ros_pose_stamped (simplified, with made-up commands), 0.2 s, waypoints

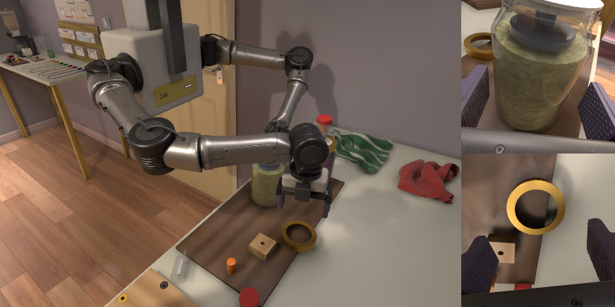R 679 -168 123, 3 7 -100, 95 30 5, 94. L 510 -35 95, 37 -92 -11, -93 -37 0, 94. Base. Camera 856 -674 595, -52 67 -53, 80 60 -2
right_pose: {position: {x: 0.6794, y: -0.1676, z: 0.1228}, orientation: {x: -0.591, y: -0.806, z: -0.039, w: 0.009}}
right_gripper: {position: 0.0940}
left_pose: {position: {x: 0.5098, y: -0.0354, z: 0.0951}, orientation: {x: 0.617, y: -0.416, z: 0.553, w: 0.374}}
left_gripper: {position: 0.0940}
base: {forward: 0.0000, left: 0.0000, turn_left: 0.000}

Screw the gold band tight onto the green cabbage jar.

right_pose: {position: {x: 0.6804, y: -0.1689, z: 0.0916}, orientation: {x: -0.531, y: -0.848, z: -0.013, w: 0.003}}
left_pose: {position: {x: 0.5096, y: -0.0354, z: 0.0950}, orientation: {x: 0.617, y: -0.416, z: 0.553, w: 0.374}}
base: {forward: -0.0001, left: 0.0000, turn_left: 0.000}
